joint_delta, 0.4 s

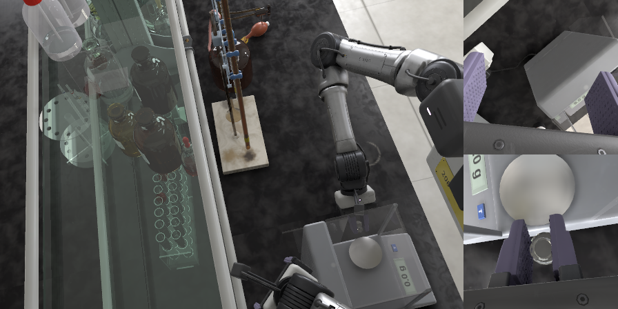R joints 39 57 -92 137 -137 36 -7, 234 -91 142, 1 72 -70, 100 -2 0, 19. L joints 144 20 -146 111 150 -31 173, 496 83 456, 16 -37 -92, -75 -65 13, 94. Torso joints 507. Camera 526 268 1372, 0 -47 -88, -97 20 -11

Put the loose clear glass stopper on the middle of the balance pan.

R476424528490457561551482
